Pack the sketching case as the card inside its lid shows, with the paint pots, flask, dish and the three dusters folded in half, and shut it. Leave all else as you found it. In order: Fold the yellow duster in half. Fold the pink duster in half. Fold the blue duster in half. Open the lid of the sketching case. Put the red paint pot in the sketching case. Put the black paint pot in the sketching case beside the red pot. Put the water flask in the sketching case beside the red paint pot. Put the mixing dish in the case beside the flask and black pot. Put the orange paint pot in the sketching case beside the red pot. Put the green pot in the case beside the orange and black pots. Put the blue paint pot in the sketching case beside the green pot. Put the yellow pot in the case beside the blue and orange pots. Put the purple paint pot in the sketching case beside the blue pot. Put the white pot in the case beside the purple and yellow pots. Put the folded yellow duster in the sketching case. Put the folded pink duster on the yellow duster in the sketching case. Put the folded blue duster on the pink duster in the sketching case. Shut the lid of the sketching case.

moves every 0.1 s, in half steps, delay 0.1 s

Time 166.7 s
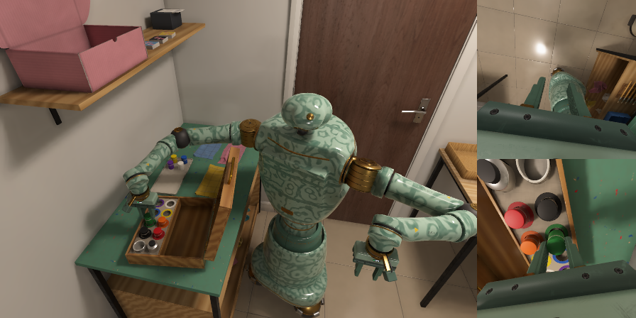C537 R403725440500600501401500512031e433668506 L596708364500600500404500528041e666663380

R500506502
R500506502
R500506502
R502508500
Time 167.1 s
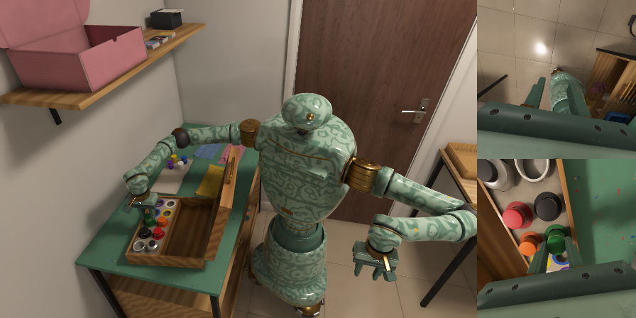C537 R403726441501600500401501512031e433669507 L596708364500600500404500528041e666663380

R502508502
R500508502
R500508502
R500508500
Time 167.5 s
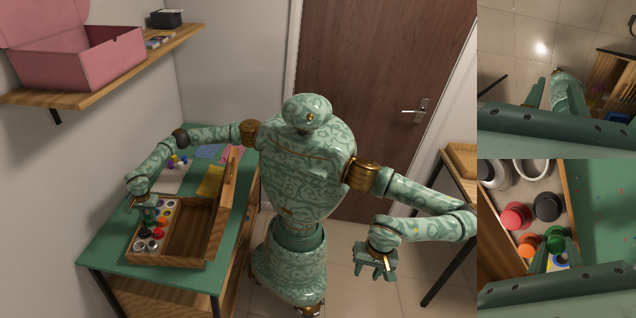C537 R403728441501600499401501512031e433670507 L596708364500600500404500528041e666663380

R500508500
R502508502
R502506502
R500498500
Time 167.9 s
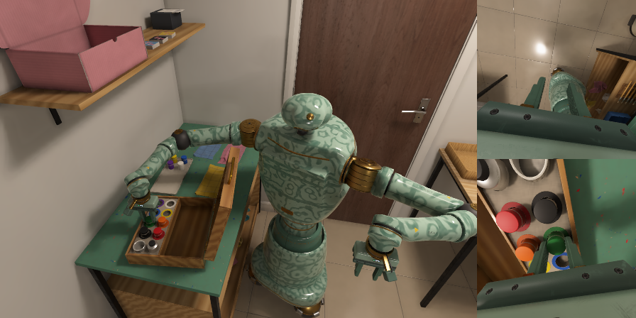C537 R403730441500600499401500512031e433671507 L596708364500600500404500528041e666663380

hold
hold
R502498502
hold
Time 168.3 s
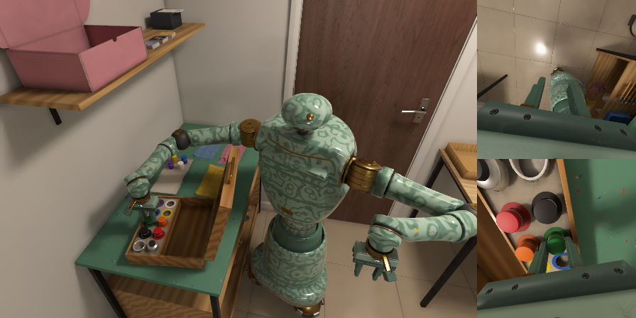C537 R403730441501600500401501512031e433671506 L596708364500600500404500528041e666663380

hold
R500500502500500500510
hold
hold
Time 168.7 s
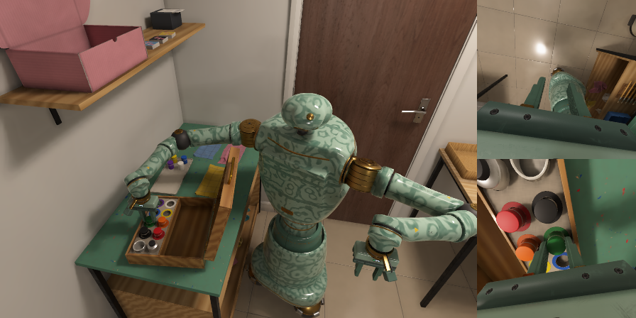C537 R403730441500600500401501512034e433671507 L596708364500600500404500528041e666663380

hold
R502498500
R502494500
R500488500
R500472500
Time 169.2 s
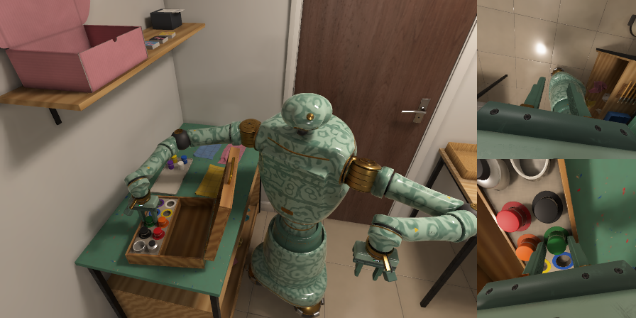C537 R403730441500600500401501512041e433671507 L596708364500600500404500528041e666663380

R500460506
R504460526
R507468548
R511482565
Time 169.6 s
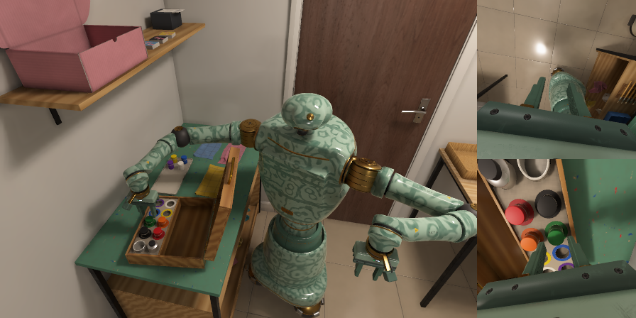C537 R403723443500600500401500512041e433668509 L596709364500600500404500528041e666663380

R511494575
R512500581
R512500583
R512500583
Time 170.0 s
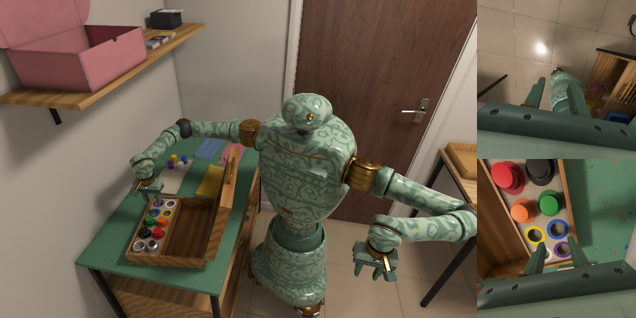C537 R405720458500600500401500512041e435666525 L596708364500600500404500528041e666663380

R514500583
R514500583
R512500583
R512500581
